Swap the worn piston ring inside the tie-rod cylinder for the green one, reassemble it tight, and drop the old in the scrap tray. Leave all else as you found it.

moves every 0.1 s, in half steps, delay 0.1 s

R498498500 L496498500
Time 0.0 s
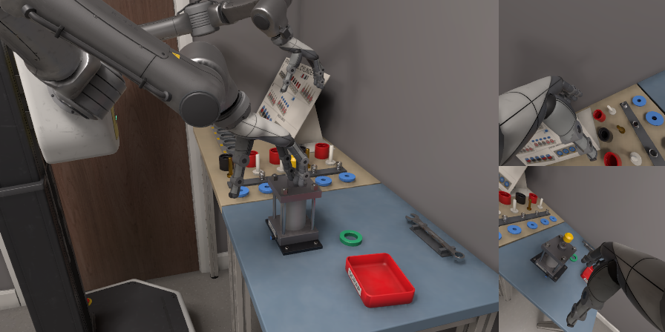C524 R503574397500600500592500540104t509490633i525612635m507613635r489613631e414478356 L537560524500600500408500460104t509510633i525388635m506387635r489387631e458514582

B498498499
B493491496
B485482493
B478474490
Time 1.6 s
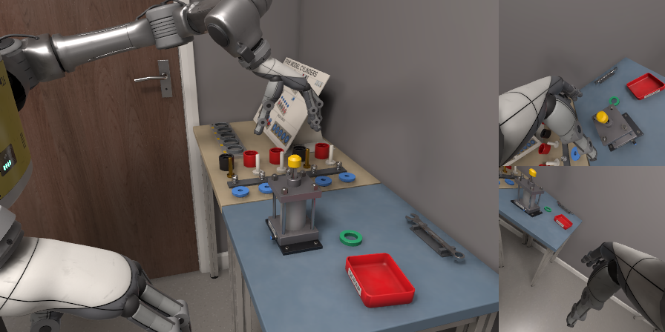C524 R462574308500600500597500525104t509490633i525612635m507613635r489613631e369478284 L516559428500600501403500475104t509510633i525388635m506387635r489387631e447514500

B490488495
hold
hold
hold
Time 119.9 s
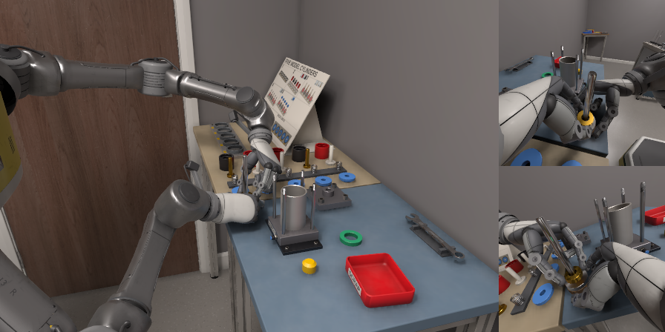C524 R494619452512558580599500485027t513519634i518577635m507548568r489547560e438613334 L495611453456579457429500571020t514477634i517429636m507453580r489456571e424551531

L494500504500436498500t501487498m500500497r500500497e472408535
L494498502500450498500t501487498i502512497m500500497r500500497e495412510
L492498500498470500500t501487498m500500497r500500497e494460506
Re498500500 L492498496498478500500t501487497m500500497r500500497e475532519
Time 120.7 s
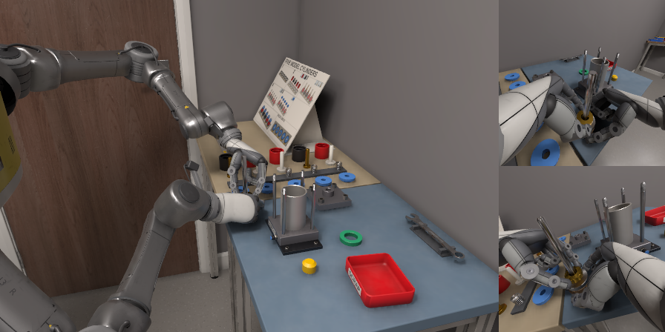C524 R494619452512559580599500485027t513520634i518577635m507548568r489547560e438613333 L494611454488579440402500519017t515474634i517429636m507452573r489456564e410544543

L496498498500478500500t500489498i501513496m500500497
L496498498500478500500t500489498m500499497r500499499
L496498498500478498500t500488498r500499499
L494498496500464500500t501488497
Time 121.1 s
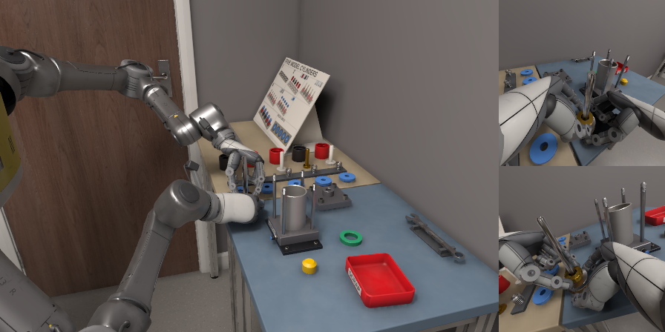C524 R494619452512559580599500485027t513520634i518577635m507548568r489547560e438613333 L494611454498579439400500502017t514474634i517430635m507452569r489454561e404557545

L490500497500432500500t501488497
L488500497500414500500t501488497
L490498497498416498500t500488498i502512497
L494498494500438498500t500488498
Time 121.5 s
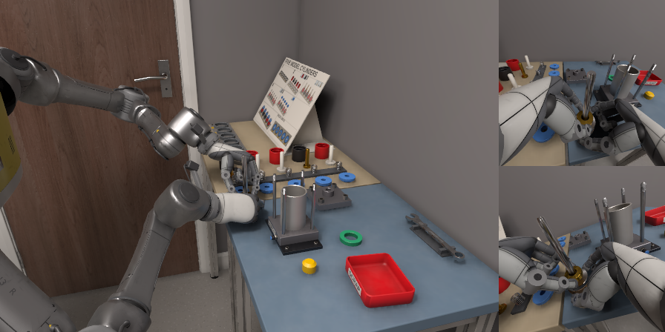C524 R494619452512559580599500485027t513520634i518577635m507548568r489547560e438613333 L494611454524579444409500460018t515474634i516430635m507451568r489454560e400578539

L496498494502468500500t500488498
L498498496502492500500t500488497
Lt500488497
Lt500488497
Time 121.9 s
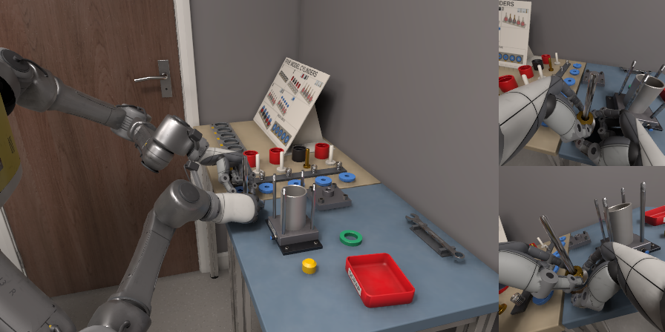C524 R494619452512559580599500485027t513520634i518577635m507548568r489547560e438613334 L493611454540578453423500436018t514475634i517430635m507451568r489454560e402588532

Lt500488497
Lt500491498i501509497
L498496500500498500500t500497499i500503499
Lt500501500i500499500
Rt506526494
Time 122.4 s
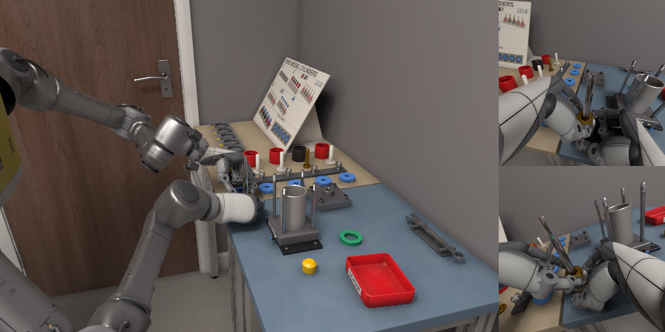C524 R494619452512559580599500485027t513519634i518577635m507548568r489547560e438613334 L493611454540579453424500435018t514475634i517430635m507451568r489454560e402588531

L498498498500504500500t500501500i500499500
L502500500500528500500i500499500
L506500502500558500500t499503500i500497500e483434555
L508500504500584502500t499504500i500493500m500501504r500501503
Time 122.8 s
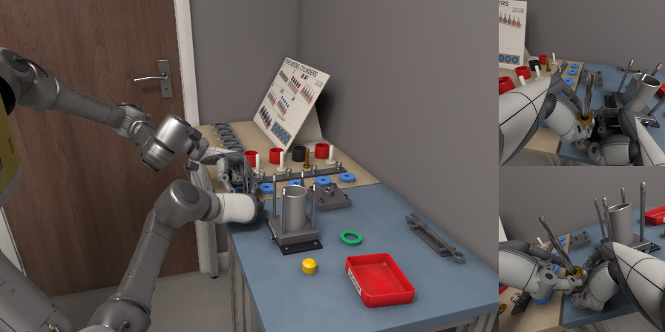C524 R494619452512558580599500485027t513520634i518577635m507548568r489547560e438613334 L494611454536579450419500442021t514476634i517427635m507451568r489454560e401586534

L508498504500592500500m500501506r500501506
Rt506525494 L506492506498570498500t500501500m500500506r500501507
L504490506498542498500t500499500m500500507r500501506
Rt506525494 L502494502498532500500t500498500m500500506r500501505
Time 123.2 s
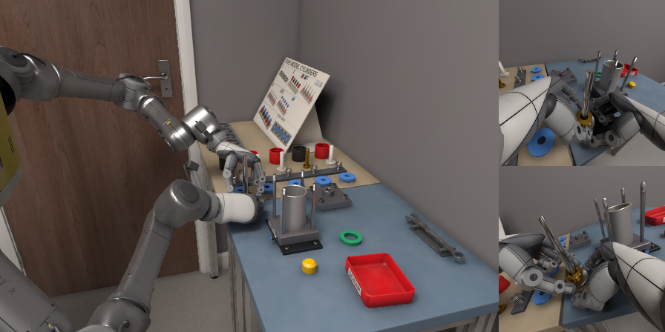C524 R494619452512559580599500485027t513520634i518577635m507548568r489547560e438613334 L494611454503579439400500496027t514480634i516421636m507452573r489455565e402564544

Rt506525494 L502498500500530500500m500501505r500501504
Rt506525494 L502498498500528500500e545404488
Rt506525494 L504498500500528502500e555398475
Rt506525494 L506496504502526502500m500500501e545424474
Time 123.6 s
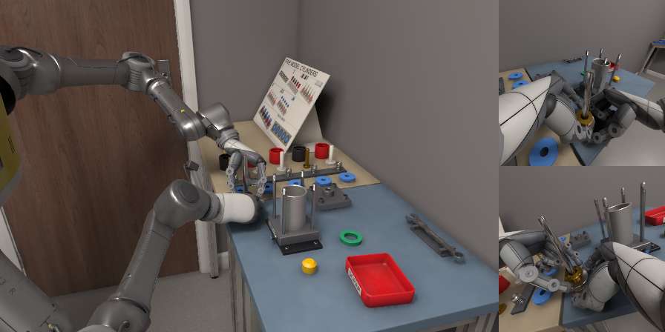C524 R494619452512559580599500485027t514520634i518577635m507548568r489547560e438613334 L494611454489578439402501519025t514478634i517420636m507453579r489456571e409547544

Rt506525494 L506496500504530500500
Rt507526494 L504498494504546500500
Rt507525494 L501498490502558502500
Rt507525494i502475492 L500496490500562502500
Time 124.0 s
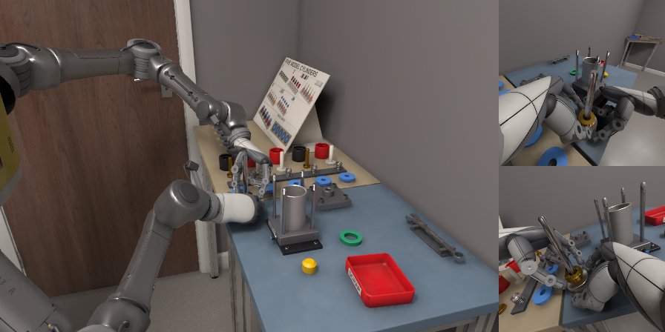C524 R494619452512559580599500485027t514520634i518577635m507548568r489547560e437612334 L495611454474580445410500543025t514478634i517420636m507453580r489456571e416542539

Rt507525494 L502496492500566500500
Rt507525495 L502498492500566500500i500502500
Rt507525495 L500498494500544502500t501496500i500505500
Rt507526495 L498498496500520502500
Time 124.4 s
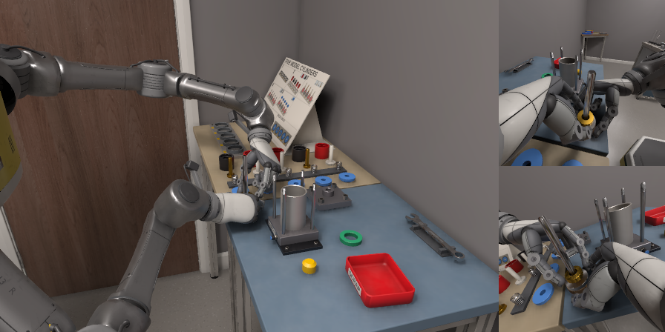C524 R494619452512559580599500485027t513519634i517577635m507548568r489547560e437612334 L495611453452579462439501579025t514478634i517421636m507453580r489456571e427553526

Rt507526494i503476493 Li500505500
Rt507526494 Lt501497501i500505500
Rt507526494 Li500505500
Rt507526494 Lt500500501i500506500e504494496
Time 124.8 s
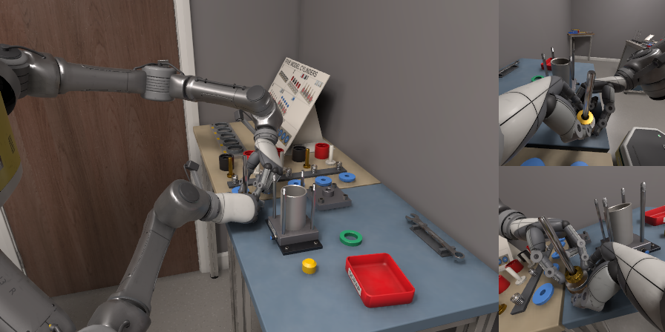C524 R494619452512559580599500485027t513519634i517577635m507548568r489547560e437612334 L495610453449579466446501584019t514475634i517426636m507453580r489456571e429554523

Rt507526494 L496500502502474500500t500496499i500504499
Rt506526495 L494500506502444500500t501491498i501508498m500500497r500500498
Rt506526494 L490498508500432500500t501484496i501511496r500500497e440468573
Rt506526494 L492498506498434500500t501486497m500500496r500500497e447448561
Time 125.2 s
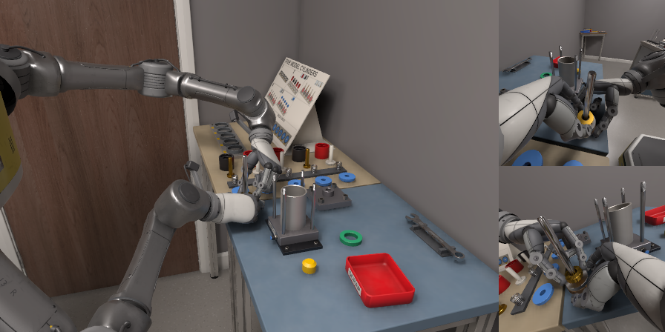C524 R494619452512558580599500485027t513519634i517577635m507548568r489547560e438613334 L495611453456579458431499572017t514474635i517429636m507453580r489456571e424552530

Rt506526494 L494500504500436498500t501485496i501514496m500500497r500500497e464428542
Rt506525495 L496498504500446498500t501485497m500500497r500500497e487414519
Rt506525495 L492496500496464498500t501485497i502512497m500500497r500500497e496436506
Rt506525495e500502500 L494498498498476498500t501485497m500500497r500500497e487496511
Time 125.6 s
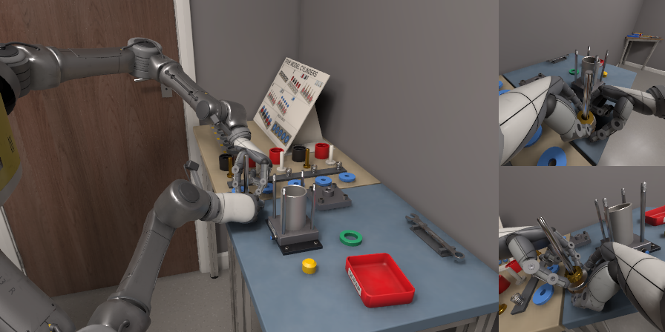C524 R494619452512559580599500485027t514520634i517577635m507548568r489547560e438612334 L495611454479580443406500535016t515474634i516430635m507453575r489456567e416536539

Rt506525495 L492498496498480500500t501485497m500500497r500499497
Rt506525495 L492498496498478500500t501485497m500500497r500499497
Rt506526495 L496498500498478498500t501485497i501513497m500500497r500499497
Rt506526495 L496498500500478498500t501486496m500500497r500499498
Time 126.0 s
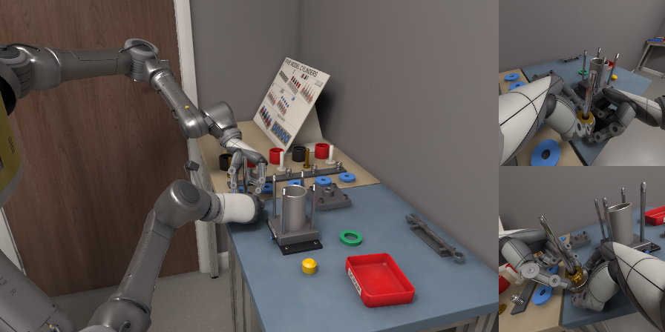C524 R494619452512559580599500485027t513519634i517577635m507548568r489547560e438613333 L494611454488579440402500519016t515473634i517429635m507453572r489455563e411543543

Rt506525494 L496498498500478500500t501486496m500499497
Rt506525494 L496498498498476500500t501486497i502514496r500499499
Rt506525494 L496498498498478498500t501486497
Rt506525494 L494500496500464500500t501486497
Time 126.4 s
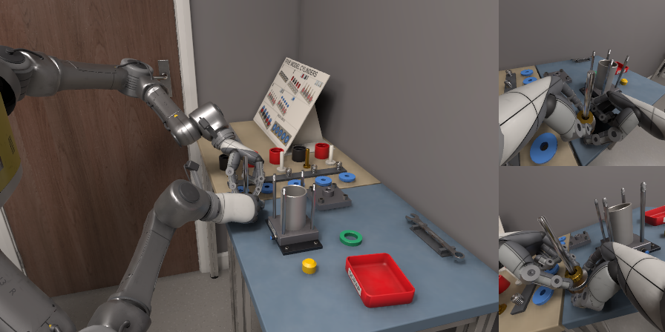C524 R494619452512559580599500485027t514520634i517577635m507548568r489547560e438613334 L494611454499579439400500502016t515473634i516429636m507452568r489454561e404556545

Rt506525495 L490500495500434500500t501486496e479606473
Rt506525495 L490498497500414500500t501485496e492618452
Rt506525495 L490498497500416498500t501486496e513600437
Rt506525495 L494498494500438498500t500492498i501507498
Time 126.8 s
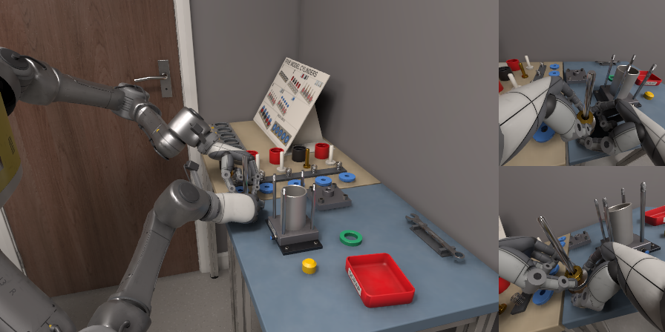C524 R494619452512559580599500485027t514520634i517577635m507548568r489547560e438613334 L494611455525579444409500460017t515473634i517429636m507452568r489454560e400576540

Rt506525494 L496498494500468500500t500499500i500501500
Rt506525494 Lt500500501i500499500
Rt506525494 L500496498502498500500t500500501i500499500
Rt506525495 L502498498502512500500t500499500i500499500
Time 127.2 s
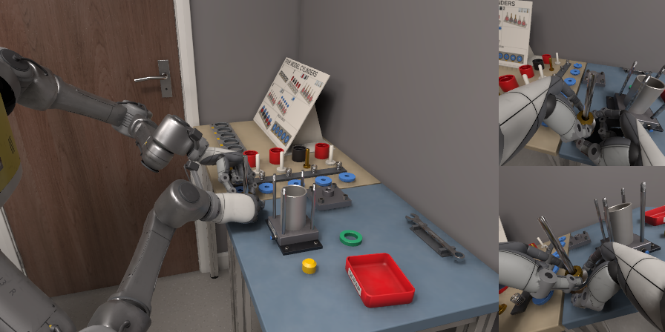C524 R494619452512559580599500485027t514520634i517577635m507548568r489547560e438613334 L493610454540578453424500435019t514476634i516428636m507452568r489454560e403585533

Rt506525495 L504500500502542500500t500500499i500498500
Rt506525495 L506502504500570502500t499503499i500495500e481422559
Rt506525495 L506500504500590502500t499505499i500493500m500501505r500502505
Rt506525494 L506496504498584500500m500502508r500503507
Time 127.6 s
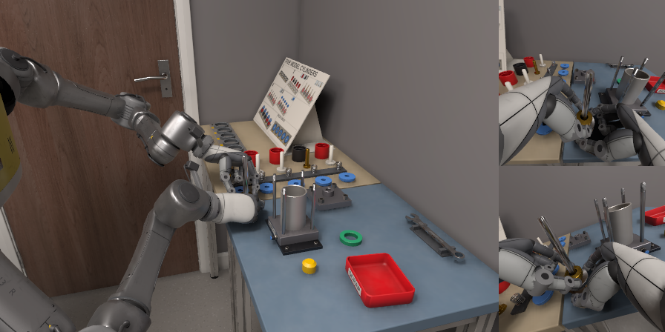C524 R494619452512559580599500485027t514520634i517577635m507548568r489547560e438613334 L494611454525579444409500459021t514476634i516426636m507452568r489454560e401577539

Rt506525494 L506492504498554498500t500501500m500501509r500503507e523406521
Rt506525495 L504492504498530498500t500498500m499500507r500501506e522434507
Rt506525495 L500496500498522500500r500500504e522444501
Rt506525495 L500496500500522500500m500500503
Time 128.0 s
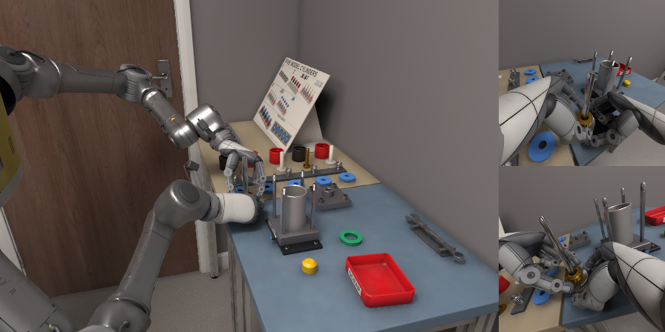C524 R494619452512559580599500485027t514520634i517577635m507548568r489547560e438613334 L494611454499579438400501502027t514480634i516420636m507453577r489457568e404558545

Rt506525495 L500498498500522500500r500500502
Rt506525495 L502498498500520500500r500500501
Rt506525494 L502498498502520500500
Rt506525494e500502502 L502498500502520502500e549410470
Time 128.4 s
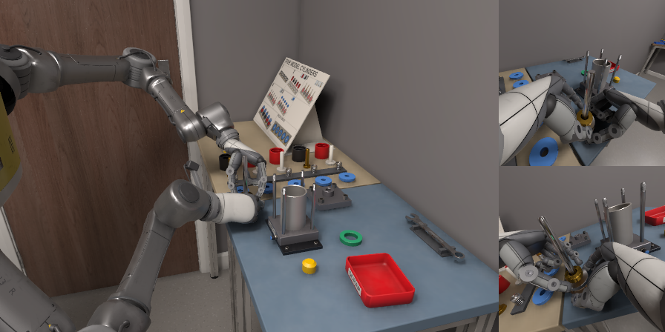C524 R494619452512559580599500485027t513520634i517577635m507548568r489547560e438613334 L494611454490578439402501518025t514478634i516420636m507453580r489457571e410545544

Rt506525495 L504498502502520500500
Rt506525495 L504496500502520500500
Rt506525495 L502496494504530502500e510552492
Rt506525494 L500498494502548502500
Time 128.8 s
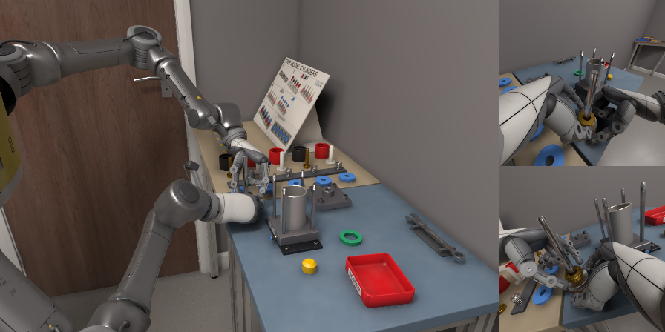C524 R494619452512558580599500485027t513520634i517577635m507548568r489547560e437613334 L495611454481579441405501532026t514478634i516420636m507453580r489457571e417532539

Rt506525494 L500498492500560500500e530590464
Rt506525495 L502498492500564500500e549564443
Rt506525495 L503496490500568502500e564544423
Rt506525495 L500498492500558502500t501498500i500504500
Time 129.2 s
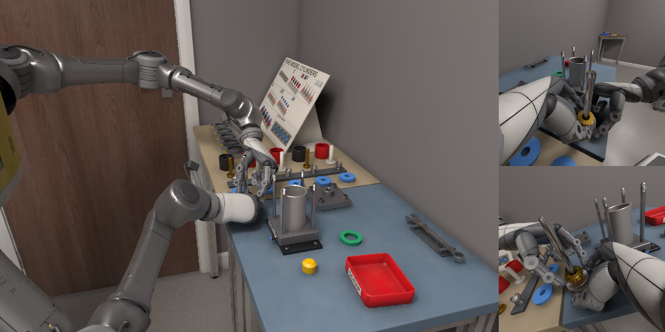C524 R494619452512559580599500485027t514520634i517577635m507548568r489547560e437613334 L495611454460579454425501566025t514478634i516420636m507453580r489457571e422548533

Rt506525495 L498498494500534502500t501496500i500506500
Rt506526494 Li500506500
Rt506526494 L496498502500504500500t501496500i500506499
Rt506525494 L498498502500502500500t501496500i500506499
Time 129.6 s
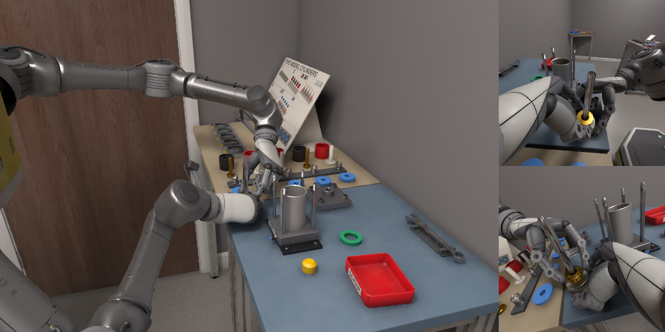C524 R494619452512558580599500485027t513520634i517577635m507548568r489547560e438613334 L495610453449579466446501584020t514475634i517425636m507453580r489457571e430552523

Rt506525495 Li500503500
Rt506525495 L498500500502490500500t500499500i500502500
Rt506525495 L496500504502462500500t500494499i501507499m500500498r500499498
Rt506525494 L494500506500438500500t501489498i502511497m500500496r500500497
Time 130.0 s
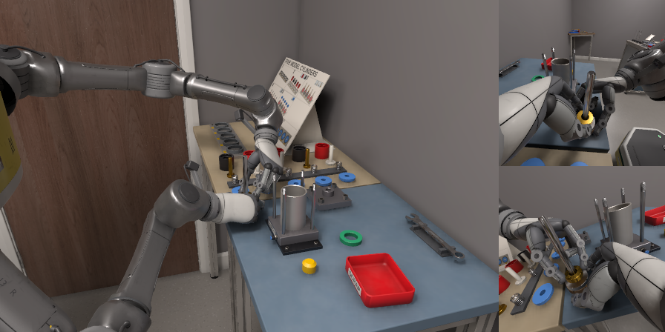C524 R494619452512558580599500485027t513520634i517577635m507548568r489547560e438613334 L495610453449579466444500583018t515474634i516427636m507453580r489457571e429552524

Rt506526494 L492498506500434500500t501487497i502512497r500500497e445458565
Rt506525494 L492498504500436500500t501486497i501513497m500500497r500500497e456434550
Rt506525495 L494500502500440498500t501486497m500500497r500500497e479406529
Rt506525495 L494498502498454498500t501486497m500500497r500500497e496410506
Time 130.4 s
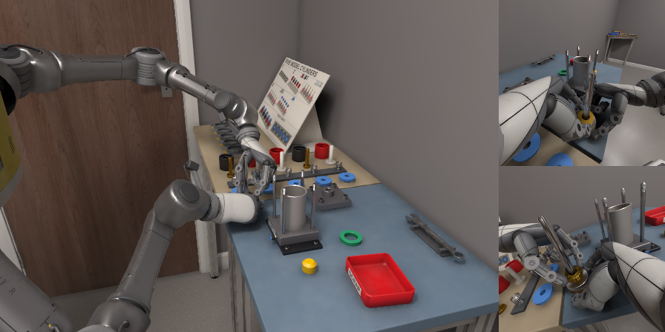C524 R494619452512559580599500485027t514520634i517577635m507548568r489547560e437613334 L495611454469579448413499550016t515473634i517429635m507453576r489457568e418542537

Rt506525495e502500502 L490498499496472500500t501486497m500500497r500500497e492464506
Rt506525495e500498500 L492500494498480500500t501486497m500500497r500499497e471548523
Rt506525494 L494498498500480498500t501486497m500500497r500499497e456590532
Rt506526494 L494498500500478498500t501486497m500500497r500499497
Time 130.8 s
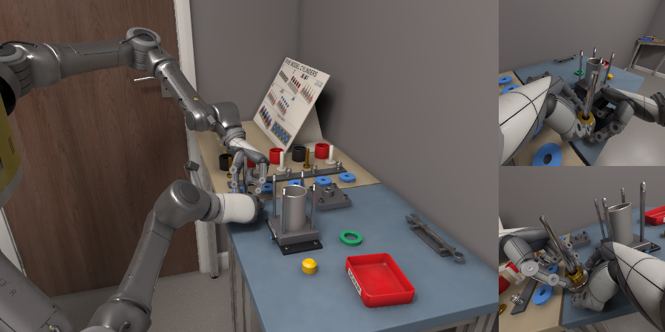C524 R494619452512558580599500485027t513520634i517577635m507548568r489547560e438613334 L495610454483579441404499527016t515473634i517429636m507453572r489456564e415535541

Rt506525494 L496500500498478498500t501486497m500499497r500499498
Rt506525495 L498500500498478500500t501487497i502513496r500499498
Rt506525495 L496498498500478500500t501486497r500498499
Rt506525495 L496498498500478500500t501486497m500499499
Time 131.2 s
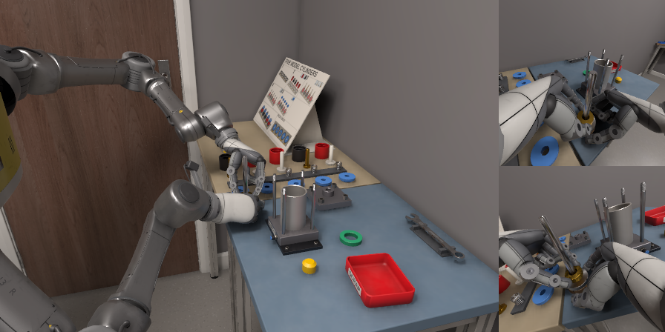C524 R494619452512559580599500485027t514520634i517577635m507548568r489547560e438613333 L494610454493579439401500511016t515473634i517429636m507452569r489455561e407551545

Rt506525495 L496498498500478500500t501486497
Rt506525495 L496500498500472500500t501487497
Rt506525494 L492502496500444500500t501486497
L490500497500416498500t501486497e484622455
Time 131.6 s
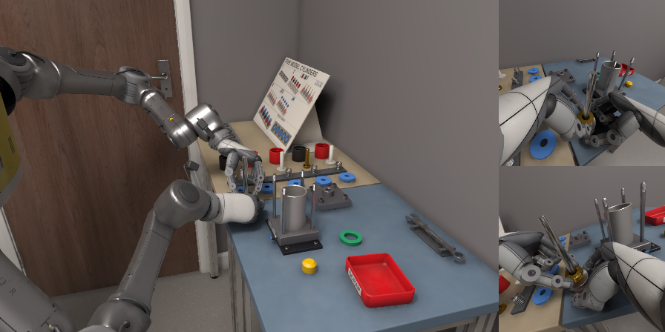C524 R494619452512559580599500485027t514520634i517577635m507548568r489547560e438613333 L494610454504579439400500493017t515473634i517429636m507451568r489453560e402562545

L490498497500414498500t501486497e505608440
L494498494500430498500t501486497e521580437
L498498494500460498500t501486497
Lt501486497
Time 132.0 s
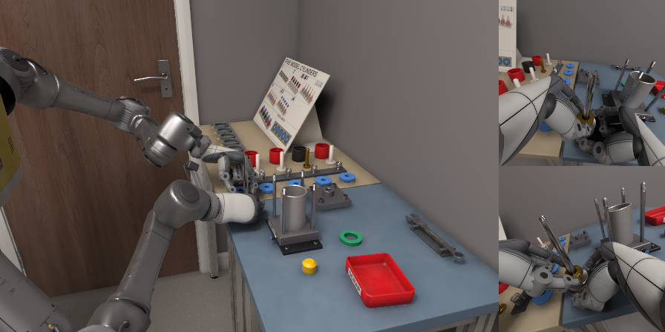C524 R494619452512559580599500485027t514520634i517578635m507548568r489547560e438613334 L493610454537578450420500441017t515474634i517429635m507451568r489453560e401584534

L498498500t501486497
Lt501486497
Lt501486497
Lt501488497i501510497
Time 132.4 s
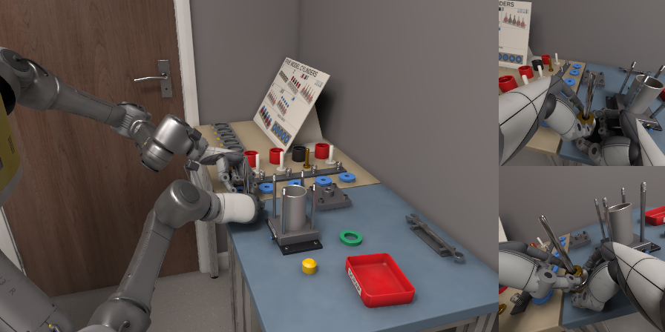C524 R494619452512559580599500485027t514520634i517578635m507548568r489547560e438613334 L493610454540578452423500436017t515473634i517429635m507451568r489453560e402586532

L500498500500498500500t500495499i500504499
Lt500501500i500499500
L498498498500498500500
L498498498i500499500
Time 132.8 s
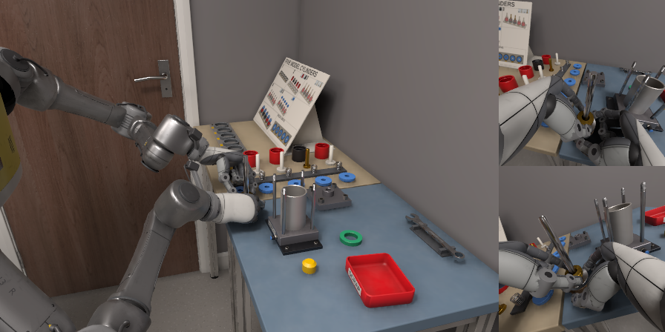C524 R494619452512559580599500485027t514520634i517578635m507548568r489547560e438613334 L493610454540578453424500435019t514475634i516428635m507451568r489453560e402586532

L502500500502524500500t500501500i500499500
L506500502502554500500t500502500i501498500e485440551
L506500504500578502500t499506500i500493500m500501502r500501502
L506500502500592502500t499504500m500501506r500502505
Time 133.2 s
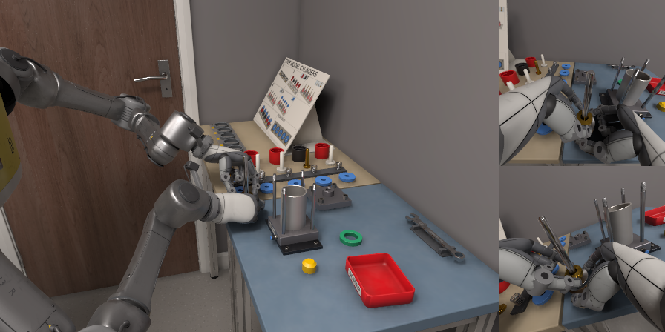C524 R494619452512559580599500485027t514520634i517578635m507548568r489547560e438613334 L494611454526579445410500457022t514477634i517426636m507451568r489453560e401581537

L506492504498574500500t500502500r500501506
L506490506498546498500t500499500m499500507r500501506
L502494504498530498500m499500506r500501505e526428505
L500496500500526500500m500501506r500502504
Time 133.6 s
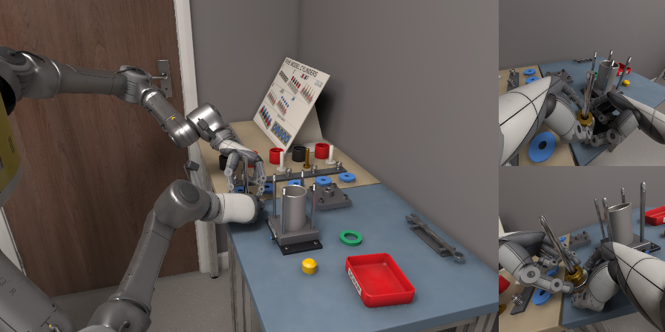C524 R494619452512559580599500485027t514520634i517578635m507548568r489547560e438613334 L494611454498579439400500503027t514479634i517420636m507452575r489455567e404560545

L502498500500524502500t500499500r500501503
L502498498500524500500m500500502
L502498500500526500500e547410476
Re504496500 L504498504502524500500
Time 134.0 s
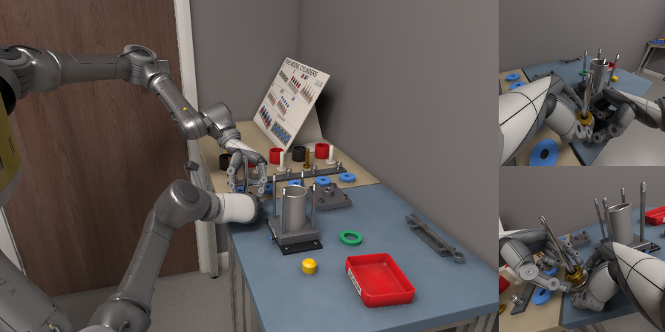C524 R494619452513559580599500485027t514520634i517578635m507548568r489547560e438613334 L494611454487578439402501522026t514479634i517420636m507453580r489456571e410544544

L504496502504524500500
L504496494504536500500
L500498492502554502500
L502496492500562502500
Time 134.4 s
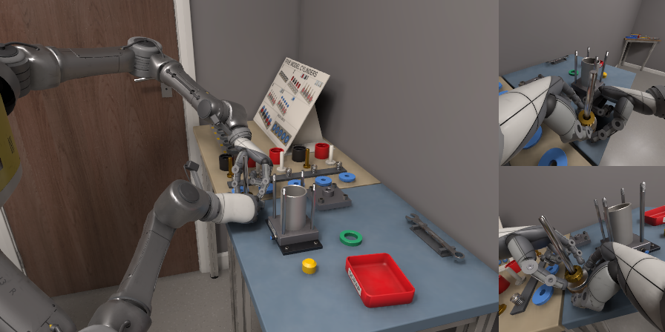C524 R494619452513559580599500485027t514520634i517578635m507548568r489547560e438612333 L495611454474580445410501544026t514478634i517420636m507453580r489456571e417538539

L502496492500566502500
L501498490500568502500t500499500e572536416
L500498492500552502500t501495500i500504500
L498498496500526500500t501494500i500505500
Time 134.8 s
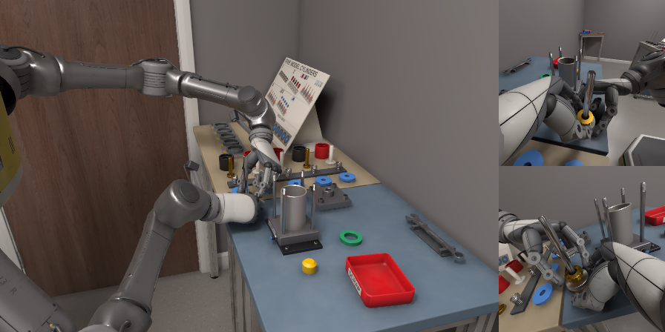C524 R494619452512559580599500485027t514520634i517577635m507548568r489547560e438612333 L495610453451579463440501580025t514478634i517420636m507453580r489456571e426551528

L496498500500508500500i500505500
Lt501495500i500505500
L500498500502502500500t501495500i500505500
Lt500500499i499505500
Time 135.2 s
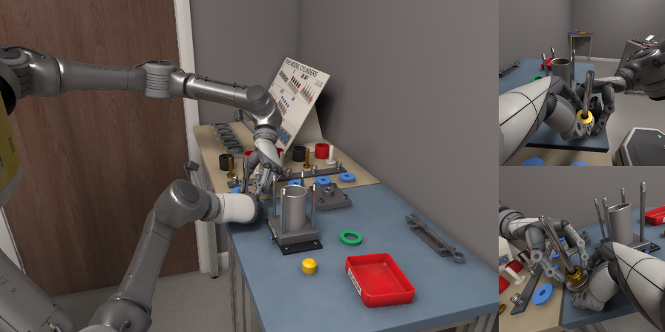C524 R494619452513559580599500485027t514520634i517578635m507548568r489547560e438612333 L495610453449579466446501584017t515473635i517425636m507453580r489456571e430552523

L498500500500482500500t500496499i500504499
L494500504500452500500t501490498i501508498m500500497r500500498
L492498508500436500500t502484496i502511496r500500497
L490498506500432500500t501485496m500500496r500500497e443454565
